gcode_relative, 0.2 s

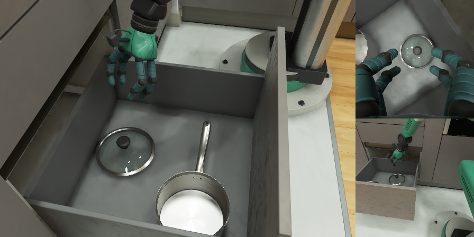R 434 579 252, 25 39 -89, 84 -54 0, 56, tips 18 -36 146, 18 36 146, -18 36 146, -18 -36 146. Camera 195 1094 777, 14 -63 -76, -98 -20 -1

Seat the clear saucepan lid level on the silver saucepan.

G91 G1 X0.0 Y0.0 Z-20.3 A0.0 B0.0 C0.0 S56.3
